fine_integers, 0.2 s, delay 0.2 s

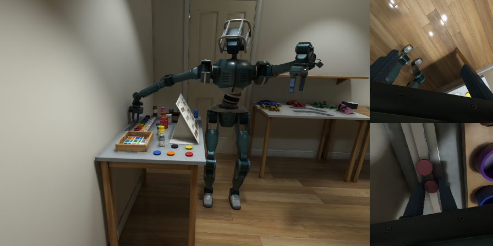R 65 -780 803, 1 -11 -99, -3 99 -11, 25. L 533 270 1161, 0 1 -100, 71 -71 0, 110. Base. Camera 1679 -251 1299, -95 -7 -29, -7 100 2
6452,-78034,80331,-408,31278,-1716,2498,53330,26962,116074,-28991,-11968,-75,11000,0,0,0

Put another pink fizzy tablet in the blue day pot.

6439,-77840,81530,-415,31272,-1725,2086,53341,26942,116043,-28989,-11967,-73,11000,19,0,0
